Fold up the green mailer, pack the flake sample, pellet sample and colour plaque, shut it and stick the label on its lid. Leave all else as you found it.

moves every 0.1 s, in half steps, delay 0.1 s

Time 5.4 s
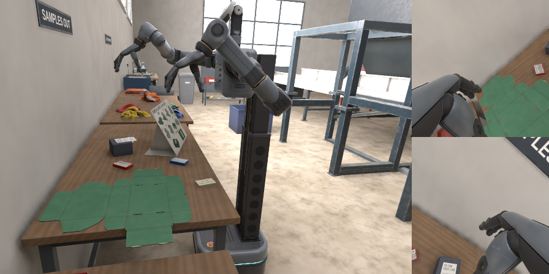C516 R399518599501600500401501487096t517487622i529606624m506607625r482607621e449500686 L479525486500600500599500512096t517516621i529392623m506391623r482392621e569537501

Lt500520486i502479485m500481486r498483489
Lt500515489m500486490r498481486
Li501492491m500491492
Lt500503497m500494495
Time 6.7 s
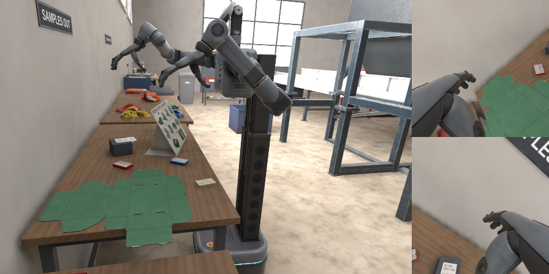C516 R399518599501600500401501487096t517466610i531626611m506625612r480622611e449499686 L479525486500600500599500512096t517537606i532370606m506369607r480370604e569537501

Rr500504497
R501502504t500502501i500497503m500497503r500498502 L496504501t500498502i500504503m500502502r500502502
R500522532500490500500t500506506i499492508m500491508r501491507 L472528500500508500500t500494506i499509508m500507507r501507507
R499546566500480500500t500511510i499489510m500488510r501487510 L446558499500518500500t500489509i498513510m500512510r501512510
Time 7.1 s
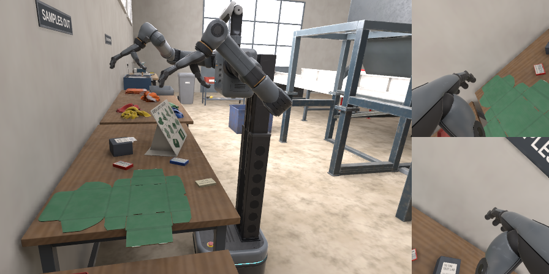C516 R399519599501600500401501487096t517463607i532629607m506631608r480630605e449500686 L479525486500600500599500512096t517537607i532371607m506370608r480370604e569537501

R496560586500476500500t500511508i498487510m500487509r501488509 L429572501500522502500t500490508i498513510m500512510r501512509
R496560588500474500500t500512506i498485509m500487508r501488508 L427572502500522502500t500489507i498514509m500513509r501513509
R498560587500474500500t500509504i498484508m500487507r501488507 L428574498500522502500t500491505i499512507m500513508r501512508
R501558581500474500500i498486506m500488505r501488505e558512580 L430574497499522504500t500493503i499508504m500507503r501505503
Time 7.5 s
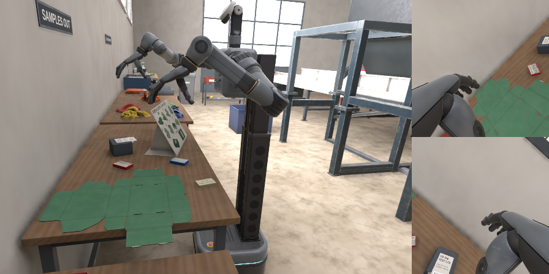C516 R398532618500600500405500467096t517477617i530612620m506613621r481613618e460508709 L463541486500600501600500495096t517523617i530388620m506385621r481385617e563537498

R501558581500474498500i499488503m500488502r501488502e559502572 L430576495499522504500t500495502m500506503r501506503
R499558581500476498500t500502500i499492501m500489500r501489500 L432570497500520502500t500497501m500503501r500503501
R499560585500474500500t500502501i500495500m500495500r501490500 L452548500500514502500t500496502m500502501
R499558585500474500500t500504502i500496500m500494500r500495500 L478520501t500496502
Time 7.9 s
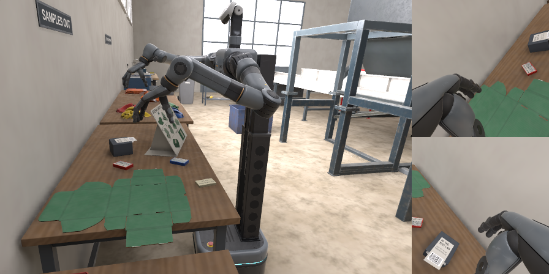C516 R398543634500600500412500452096t517483620i528598625m506600624r483599621e470509721 L450555485499600501598501481096t517517620i529394623m506392624r482392621e556538496

R501558585500474500500t500508503r500497500 Lt500496501i500502501m500501500
R501558585500474500500t500512503 Lt500499500i500500501m500500499
R499558585502474500500t500511502i500499500 Lt500499500m500499500
R497558582502474500500t500508501 Lm500499500
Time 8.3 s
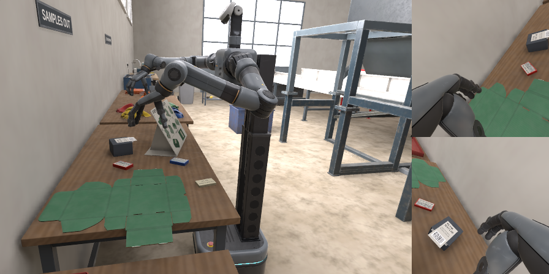C516 R398558655500600499426500433084t517493623i528594625m506594624r483594621e485507732 L447558485498600501598502479096t517513622i529394624m506393624r482393621e554538496

R497558582500474498500t500503500
R499558585500474498500t500504500i500497500m500498500
R499558585500474500500t499500500i500499500m500499500
R499560583502474500500t500503500i500498500m500499500
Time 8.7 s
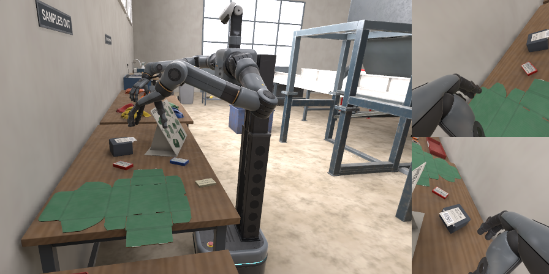C516 R397569672500600500438500421078t517499624i528593625m506594624r483594621e489507734 L447558485498600501598502479096t517512622i529395624m506392624r482393621e554538496

R499558583502474500500t499500500i500502500m500501500 Lt500501500
R500556579500476500500e497522496
R500534548500484500500t500499500
R500512518
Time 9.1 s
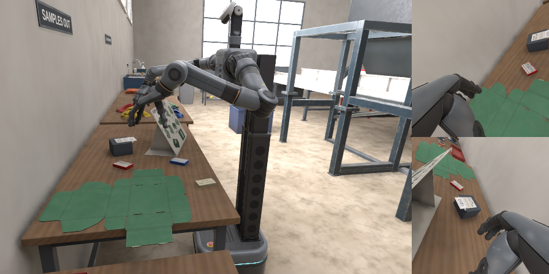C516 R397582690500600499454499411077t517500624i528593625m506594624r483594621e489512734 L447558485498600501598502479096t517513622i529395624m506392624r482393621e554538496

hold
hold
hold
hold
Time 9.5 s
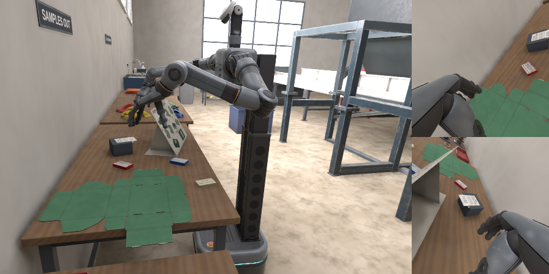C516 R398584692500600500457500410077t517500624i528594625m506594624r483594621e489513733 L447558485498600501598502479096t517513622i529395624m506392624r482393621e554538496

B500500498
B500500492
B500500483
B500500472
